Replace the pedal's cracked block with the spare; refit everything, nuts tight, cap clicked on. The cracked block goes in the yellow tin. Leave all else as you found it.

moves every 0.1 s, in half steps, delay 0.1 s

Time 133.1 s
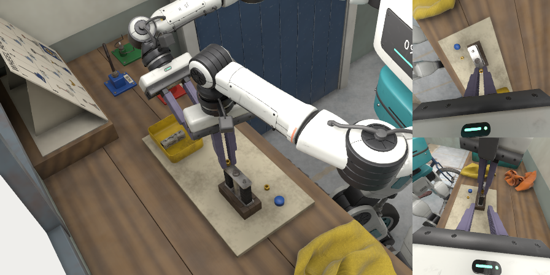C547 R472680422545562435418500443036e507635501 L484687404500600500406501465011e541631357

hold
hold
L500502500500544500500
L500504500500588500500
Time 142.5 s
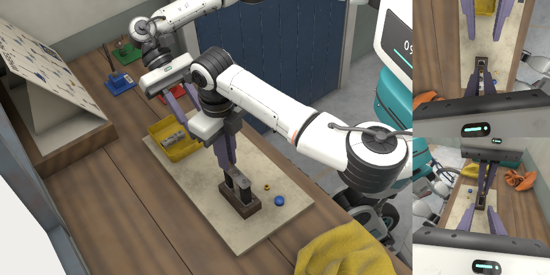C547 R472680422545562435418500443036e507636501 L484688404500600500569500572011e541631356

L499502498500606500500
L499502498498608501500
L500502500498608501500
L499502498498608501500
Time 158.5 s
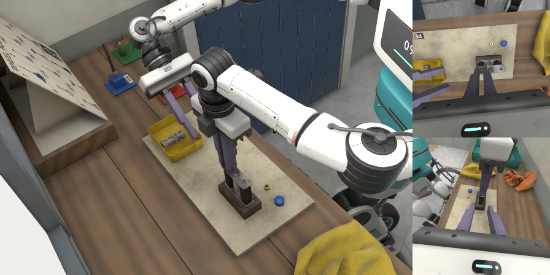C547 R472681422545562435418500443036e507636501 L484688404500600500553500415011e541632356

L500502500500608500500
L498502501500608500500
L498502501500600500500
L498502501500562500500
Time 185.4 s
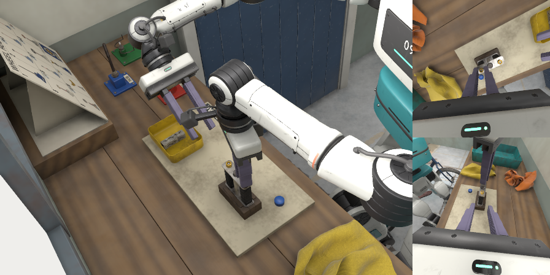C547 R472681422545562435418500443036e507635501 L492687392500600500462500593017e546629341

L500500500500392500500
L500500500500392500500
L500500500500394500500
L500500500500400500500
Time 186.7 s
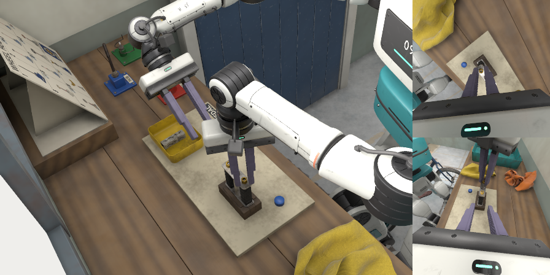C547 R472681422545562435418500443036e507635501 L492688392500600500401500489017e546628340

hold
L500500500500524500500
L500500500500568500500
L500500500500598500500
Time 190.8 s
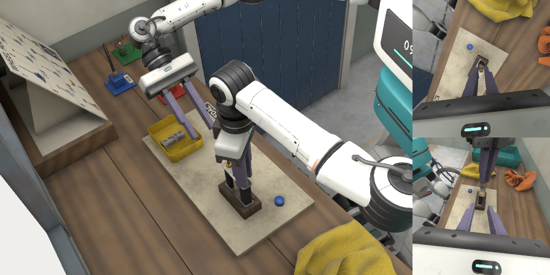C547 R472681422545562435418500443036e507635501 L492687392500600500465500406017e546633340

L500500500500394500500
L500500500500392500500
L500500500500392500500
L500500500502394499500
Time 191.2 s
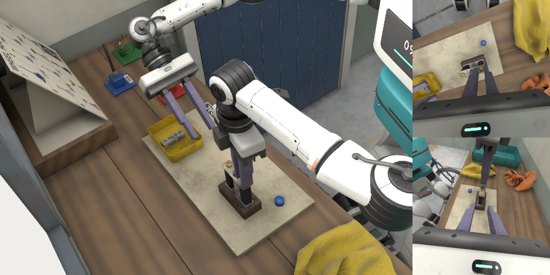C547 R472681422545562435418500443036e507635501 L492686392500600500549500413017e546632340

L500500500502394499500
L500500500500392500500
L500500500500392500500
L500500500500392500500
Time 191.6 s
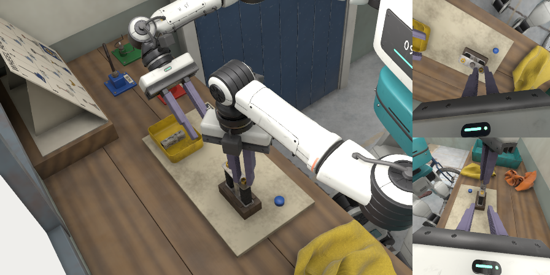C547 R472681422545562435418500443036e507635501 L492686392500600500597500475017e546632340

L500500500500392500500
L500500500500394500500
L500500500500394500500
L500500500500392500500
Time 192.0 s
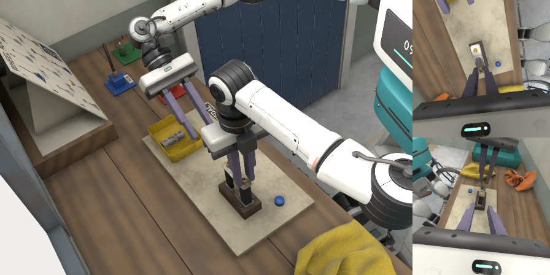C547 R472681422545562435418500443036e507635501 L492687392500600500585500552017e546631340

L500500500500392500500e503488498
L500500500500394500500
L500500500500394500500
L500500500500392500500
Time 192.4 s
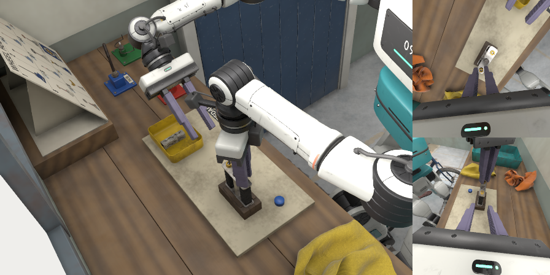C547 R472681422545562435418500443036e507636501 L492687392500600500522500598017e546629340

L500500500500392500500
L500500500500392500500
L500500500500394500500
L500500500500394500500
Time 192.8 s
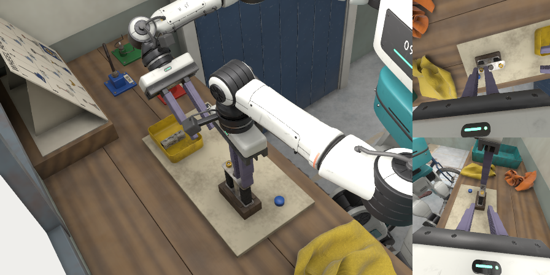C547 R472681422545562435418500443036e507636501 L492687392500600500444500583017e546628340

L500500500500392500500
L500500500500392500500
L500500500500400500500
L500504500500438500500
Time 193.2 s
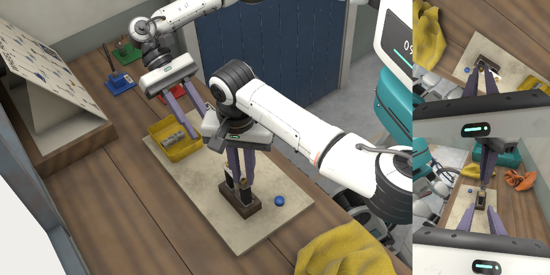C547 R472681422545562435418500443036e507636501 L492687392500600500402500517017e547627340

L500508500
L500508500
L500504500500500500500
hold
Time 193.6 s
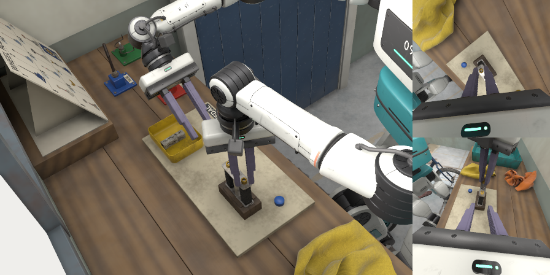C547 R472681422545562435418500443036e507636501 L492688392500600500401500490017e547627340

hold
L500500500500500500483
hold
hold
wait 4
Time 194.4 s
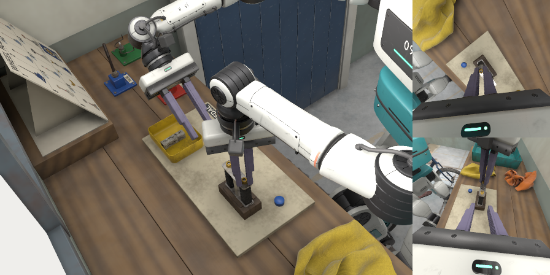C547 R472681422545562435418500443036e507636501 L492688392500600500401500490011e547627340

hold
L500500500500524500500
L500500500500568500500
L500500500500596500500
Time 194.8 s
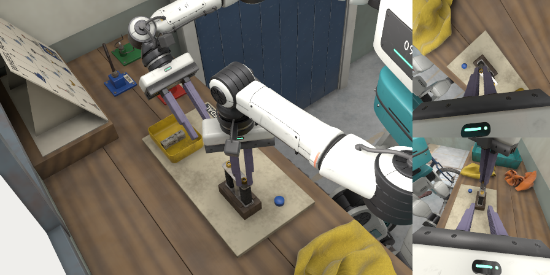C547 R472681422545562435418500443036e507636501 L492688392500600500400500504011e547627340

L501500502500606500500
L501500502500608500500
L501500502500608500500
L500500500500606500500
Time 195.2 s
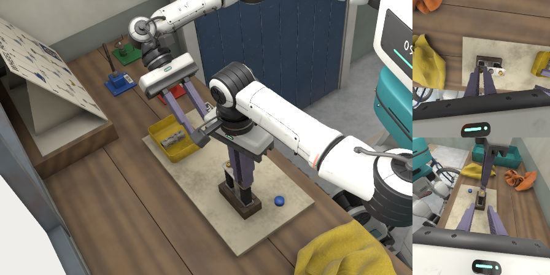C547 R472681422545562435418500443036e507636501 L492688392500600500425500566011e546629340

L500500500500606500500
L500500500500608500500
L500500500500608500500
L500500500500608500500
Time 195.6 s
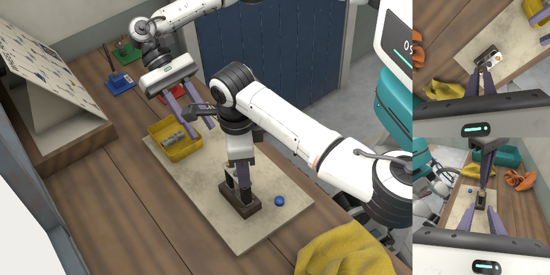C547 R472681422545562435418500443036e507636501 L492688392500600500506500600011e546630340

L500500500502606499500
L500500500502606499500
L501500502500608500500
L501500502500608500500
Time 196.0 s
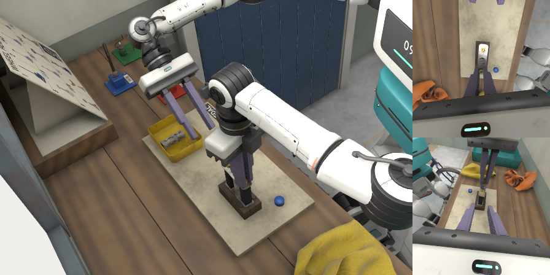C547 R472681422545562435418500443036e507636501 L492688392500600500576500565011e546631340

L500500500500608500500
L500500500500606500500
L500500500500606500500
L500500500500608500500
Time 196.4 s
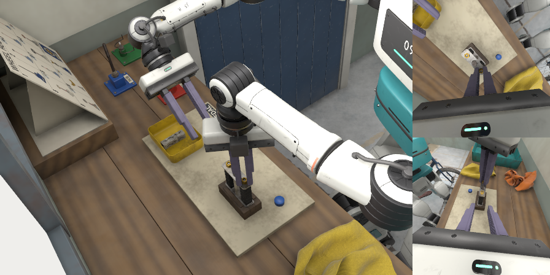C547 R472681422545562435418500443036e507636501 L492688392500600500600500490011e546632340

L500500500500608500500
L500500500500608500500
L500500500500606500500
L500500500500606500500
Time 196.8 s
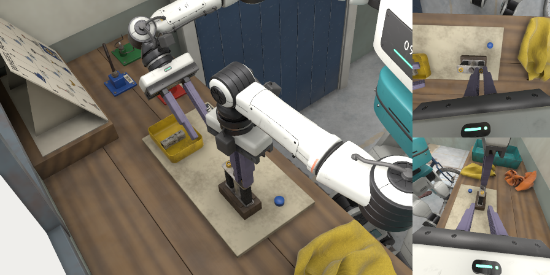C547 R472681422545562435418500443036e507636501 L492688392500600500569500428011e546632340

L500500500500608500500
L500500500500608500500
L500500500500608500500
L500500500500584500500
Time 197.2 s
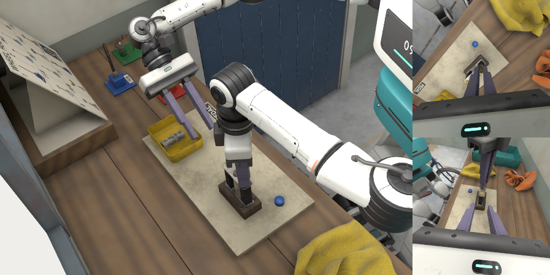C547 R472681422545562435418500443036e507636501 L492688392500600500486500401011e546633340

L500500500500540500500
hold
hold
L500500500500500500510
L500500500500500500506
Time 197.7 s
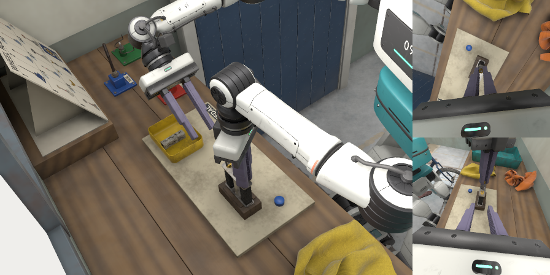C547 R472681422545562435418500443036e507636501 L492688392500600500459500409011e546633340

hold
hold
hold
L500494500
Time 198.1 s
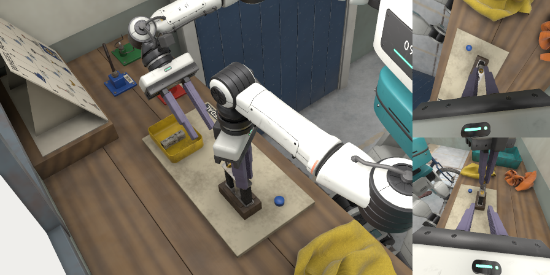C547 R472681422545562435418500443036e507636501 L492688392500600500459500409017e546633340

L500488500500492500500
L500490500500456500500
L500496500500416500500
L500500500500396500500
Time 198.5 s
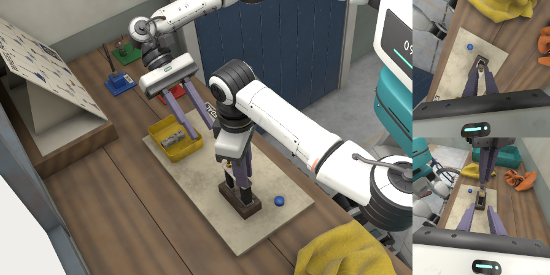C547 R472681422545562435418500443036e507636501 L492686392500600500472500404017e546632340

L500500500500392500500
L500500500500392500500
L500500500500394500500
L500500500502394499500
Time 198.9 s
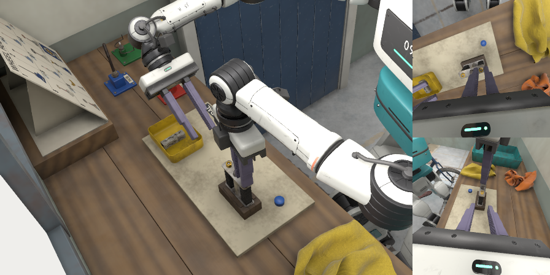C547 R472681422545562435418500443036e507636501 L492686392500600500549500413017e546632341

L500500500502392499500
L500500500500392500500
L500500500500394500500
L500500500500394500500
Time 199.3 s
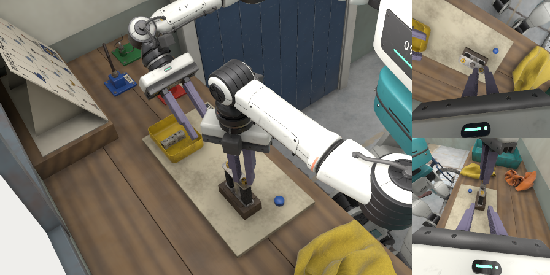C547 R472681422545562435418500443036e507636501 L492686392500600500597500475017e546631341

L500500500500392500500
L500500500500392500500
L500500500500392500500
L500500500500392500500
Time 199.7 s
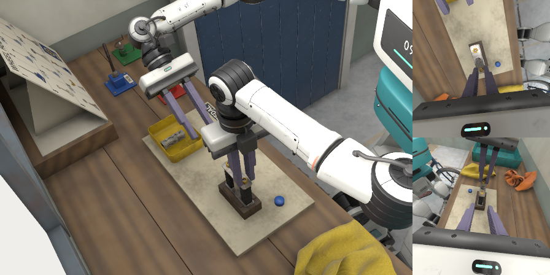C547 R472681422545562435418500443036e507636501 L492686392500600500585500552017e546631340

L500500500500394500500e502488499
L500500500500394500500
L500500500500392500500
L500500500500392500500
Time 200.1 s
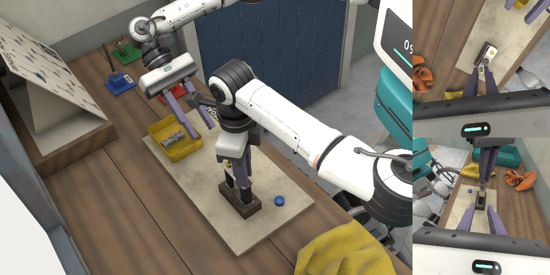C547 R472680422545562435418500443036e507635501 L492686392500600500522500598017e546629340

L500500500500394500500
L500500500500394500500
L500500500500392500500
L500500500500392500500
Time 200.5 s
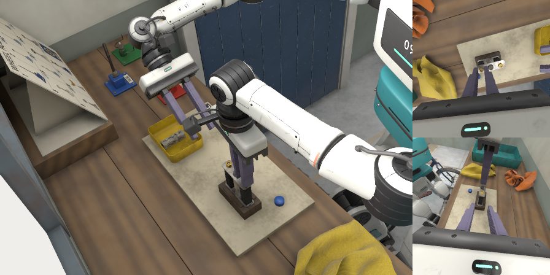C547 R472681422545562435418500443036e507635501 L492686392500600500445500583017e546628340

L500500500500394500500
L500500500500394500500
L500500500500400500500
L500506500499438498500
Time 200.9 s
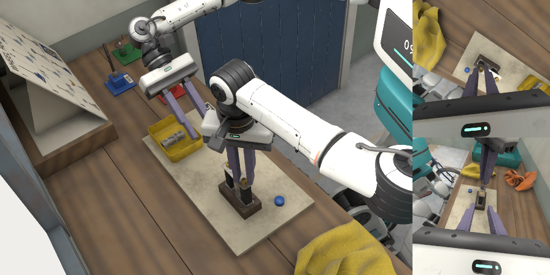C547 R472681422545562435418500443036e507635501 L492686392500600500402500518017e547627340

L500512500499478498500
hold
hold
hold
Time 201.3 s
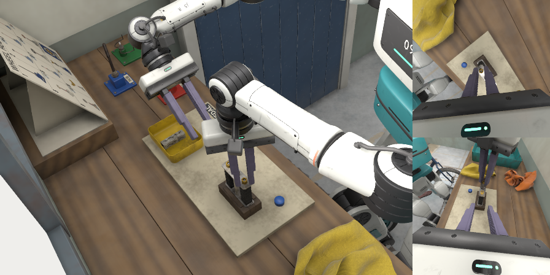C547 R472681422545562435418500443036e507635501 L492688392500600499401500490017e546627341

L500500500500500500483
hold
hold
hold
hold
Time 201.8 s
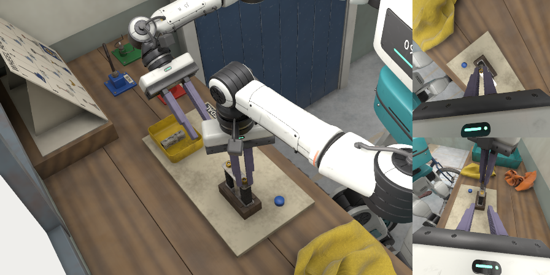C547 R472681422545562435418500443036e507635501 L492688392500600499401500490011e546627341

hold
L500500500500524500500
L500500500500566500500
L500500500500596500500
L500500500500606500500
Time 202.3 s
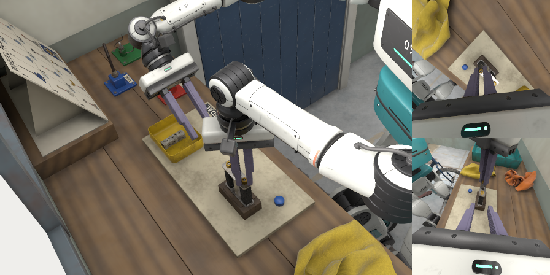C547 R472681422545562435418500443036e507635501 L492688392500600499401500513011e546627341

L500500500502608499500
L500500500502608499500
L500500500500608500500
L500500500500608500500
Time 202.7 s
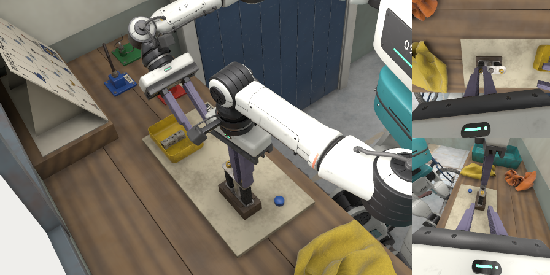C547 R472681422545562435418500443036e507635501 L492688392500600500440500580011e546629340

L500500500500606500500
L500500500500606500500
L500500500500608500500
L500500500500608500500
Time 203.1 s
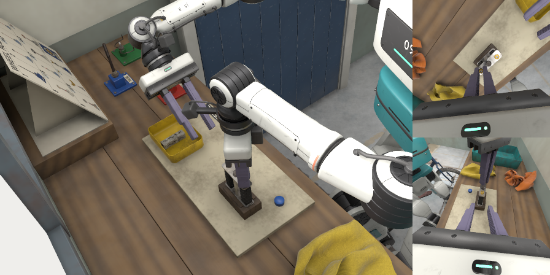C547 R472681422545562435418500443036e507635501 L492688392500600500516500599011e546630340

L500500500500606500500
L500500500500606500500
L500500500500608500500
L500500500500608500500
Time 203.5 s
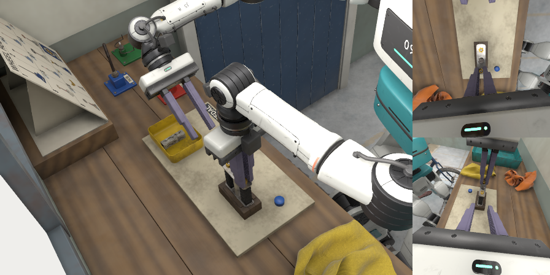C547 R472681422545562435418500443036e507635501 L492688392500600500582500557011e546631340

L500500500500608500500
L500502500500608500500
L500502500500606500500
L500502500500606500500
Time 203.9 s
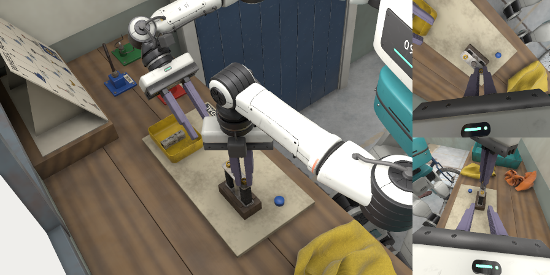C547 R472681422545562435418500443036e507635501 L492688392500600500598500479011e546632340

L500502500500608500500
L500502500500608500500
L500502500500608500500
L500502500500606500500
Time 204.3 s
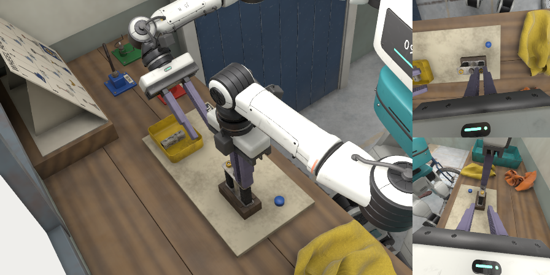C547 R472681422545562435418500443036e507635501 L492688392500600500561500421011e546633340

L500502500500606500500
L500502500500608500500
L500502500500584500500
L500502500500540500500
